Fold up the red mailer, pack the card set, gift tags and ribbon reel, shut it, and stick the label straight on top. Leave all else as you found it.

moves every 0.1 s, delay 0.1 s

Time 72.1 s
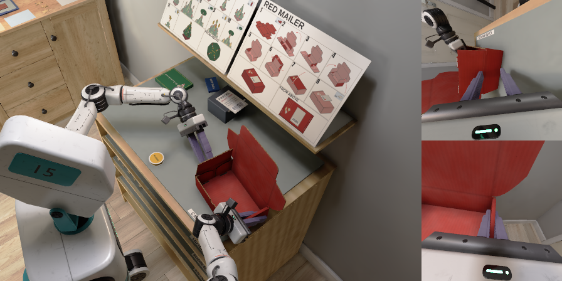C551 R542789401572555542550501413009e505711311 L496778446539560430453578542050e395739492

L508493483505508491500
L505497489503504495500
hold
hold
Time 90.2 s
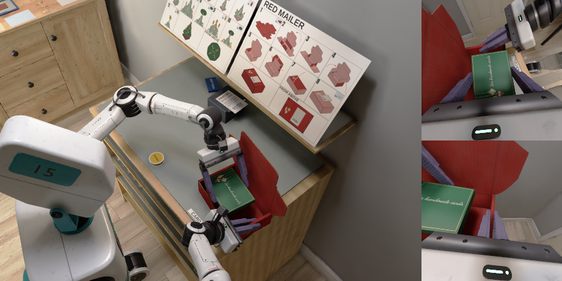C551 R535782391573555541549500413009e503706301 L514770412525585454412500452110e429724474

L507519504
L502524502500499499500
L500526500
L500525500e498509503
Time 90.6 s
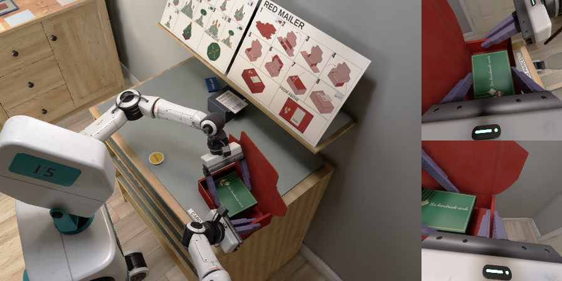C551 R535782391573555541549500413009e503706301 L517779413526585454413500451110e430728474

L500524501e500506501
L499521500e500507501
L499516500e502508500
L500511500
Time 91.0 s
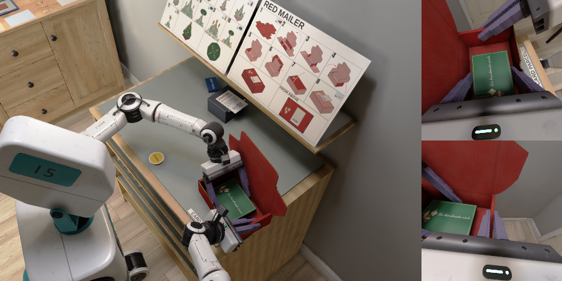C551 R535782391573555541549500413009e503706301 L517789413526585454413500451110e430732474

L500506500500500500500
hold
L500500500
hold
L500500500500500500510
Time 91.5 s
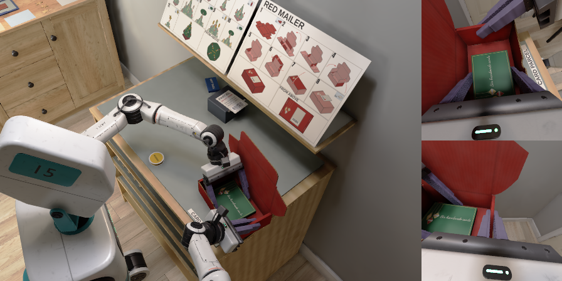C551 R535782391573555541549500413009e503706301 L517792413526585454413500451110e430734475

L500500500500500500503
hold
hold
R500500500 L500498500
L500492500
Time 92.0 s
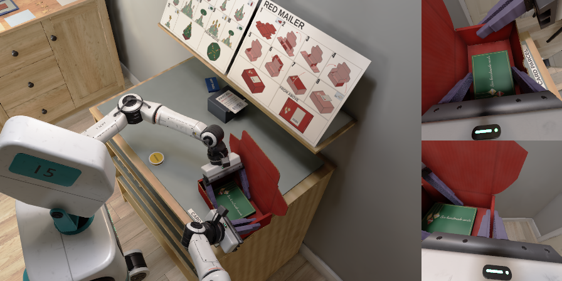C551 R535782391572555541549500413009e503706301 L517792413526585454413500451113e430734475

L500484500
L500472500
L499463500
L492460499
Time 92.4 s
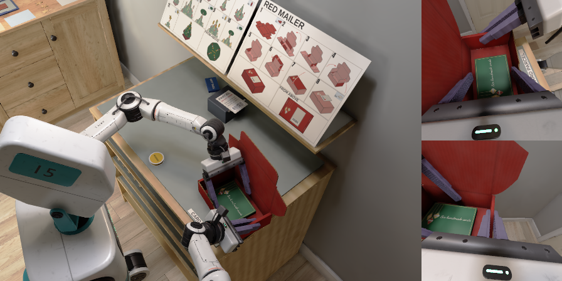C551 R535782391573555541549500413009e503706301 L517783413526585454413500451113e430731474

L484462500500499500500
L474473513499496499500
L467485529499492497500
L465493543498489496500e443501532
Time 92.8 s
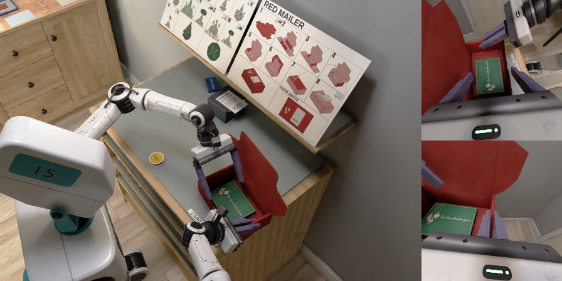C551 R535782391573555541549500413009e503706301 L508769417530584455415501447113e424724478

L467497550498487495500e439505528
L469499554498486495500e435510523
L470500556498486495500e437512516
L472500557498485495500
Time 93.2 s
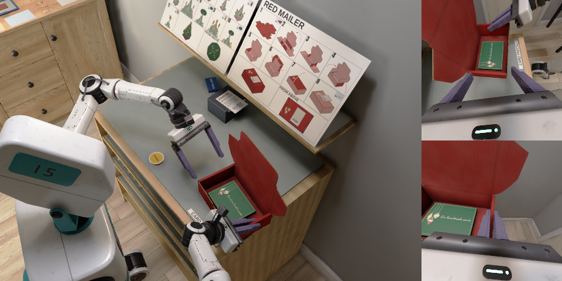C551 R535782391573555541549500413009e503706301 L494767440546580460428506430113e397726490

L474501558498485494500
L477502559498484494500
L479503561498484494500
L482503562498483494500
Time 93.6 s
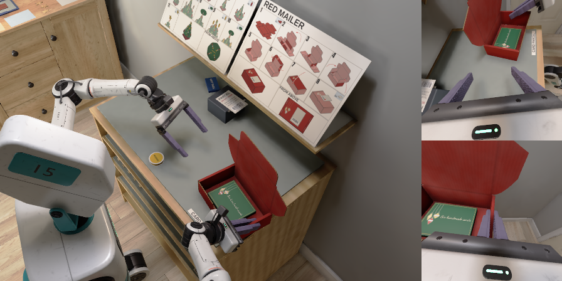C551 R535782391573555541549500413009e503706301 L483767466561573471448510415113e371733493

L485504564498483494500
L488505565498483494500
L491506565498482493500
L495507565498482493500
